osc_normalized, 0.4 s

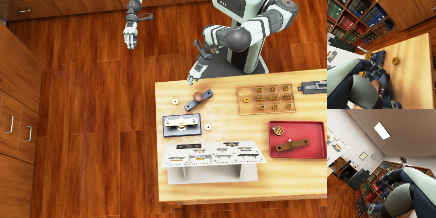R 498 -288 199, 58 46 -67, 61 29 74, 38, tips 12 14 104, 20 65 105, 5 65 105, -8 34 56. L 415 31 125, 1 0 -100, -100 -1 -1, 62, tips 12 -2 104, 20 -76 106, 5 -77 105, -9 -33 56. Base. Camera 912 483 1637, -17 -29 -94, -65 75 -11

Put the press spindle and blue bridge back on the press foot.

[0.008, -0.010, -0.006, 0.000, 0.000, 0.000, 0.06, 0.000, 0.000, 0.000, 0.000, 0.000, 0.000, 0.000, 0.000, 0.000, 0.000, 0.000, 0.000, 0.008, -0.009, -0.003, 0.000, 0.000, 0.000, -0.54, 0.000, 0.000, 0.000, 0.000, 0.000, 0.000, 0.000, 0.000, 0.000, 0.000, 0.000, 0.000, 0.254, -0.343, 0.305]
